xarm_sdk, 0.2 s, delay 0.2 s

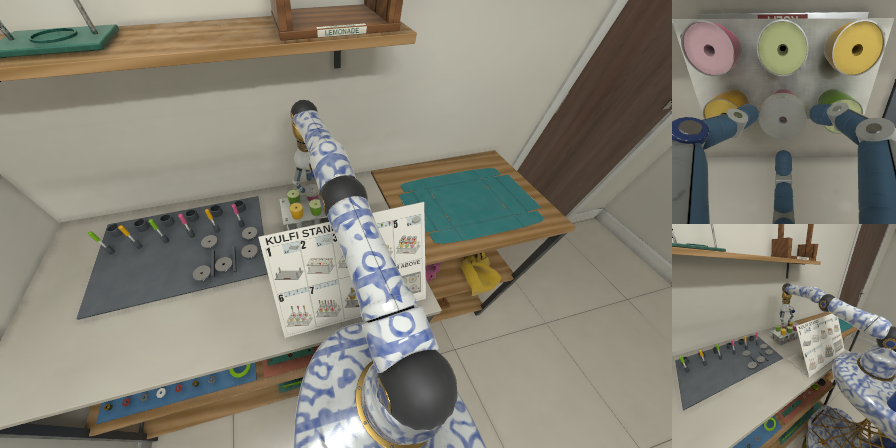R 716 53 136, 1 0 -100, 49 87 0, 55, tips 0 -36 147, 31 18 147, -31 17 147. Base. Head -14 50. Camera 15 133 764, 62 -15 -77, -23 -97 0
arm.set_servo_cartesian([716.3, 52.6, 136.5, 179.9, 0.4, 150.4])
arm.set_gripper_position(330)
arm.move_thumb(0.0, -35.5, 146.7)
arm.move_index(31.1, 17.9, 146.6)
arm.move_middle(-30.9, 17.3, 146.8)
base.move(0.0, 0.0, 0.0)
head.move(-13.6, 50.3)

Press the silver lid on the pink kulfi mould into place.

arm.set_servo_cartesian([716.4, 52.5, 135.1, 179.9, 0.3, 150.4])
arm.set_gripper_position(239)
arm.move_thumb(0.0, -27.1, 146.7)
arm.move_index(24.4, 14.2, 146.6)
arm.move_middle(-23.5, 13.6, 146.3)
base.move(0.0, 0.1, 0.0)
